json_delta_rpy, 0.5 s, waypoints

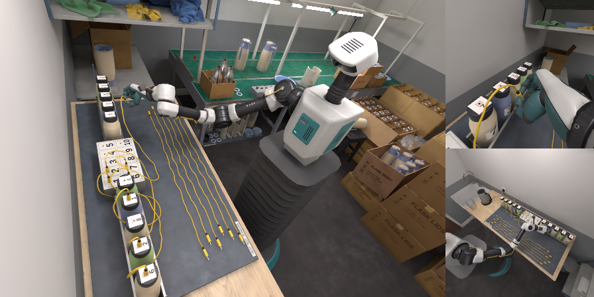R 578 -601 218, 57 -24 -79, 2 -95 30, 1, tips 18 36 106, 18 58 107, 7 46 62, -10 43 56, -22 42 50. Base. Camera 844 302 870, -54 -49 -68, -79 57 21

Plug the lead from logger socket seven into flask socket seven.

{"arm": {"position": {"x": 55.0, "y": 43.8, "z": 33.5}, "rotation": {"roll": 14.8, "pitch": -17.7, "yaw": -19.3}, "grip": 0.00, "thumb": {"thumb_x": -1.0, "thumb_y": 5.0, "thumb_z": -2.0}, "index": {"index_x": 0.9, "index_y": -5.6, "index_z": -2.9}, "middle": {"middle_x": 0.0, "middle_y": 0.0, "middle_z": -0.1}, "ring": {"ring_x": -0.2, "ring_y": -0.7, "ring_z": 0.2}, "little": {"little_x": 0.3, "little_y": 0.0, "little_z": -0.1}}, "base": {"forward": -0.1, "left": -0.7, "turn_left": 0.0}}
